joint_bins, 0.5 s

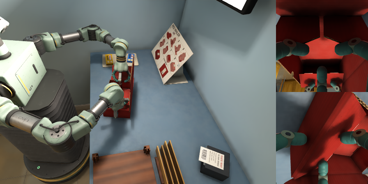R joints 89 25 -87 85 -106 88 123, 551 -33 71, 0 36 -93, 1 93 36, 60, tips 0 -35 136, 33 21 138, -34 22 139. L joints 87 41 -83 89 -107 94 47, 551 165 76, 1 -37 -93, 87 46 -17, 44, tips 0 30 133, 26 -16 133, -26 -15 133. Torso joints 285. Base. Camera 651 -631 870, 1 67 -74, 100 4 5

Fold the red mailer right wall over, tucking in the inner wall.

129 123 118 126 120 132 130 8 128 145 120 104 114 116 152 112 116 128 128 128 128 128 128 128 89 128 128 128 128 128 128 128 128 128 128 128 128 128
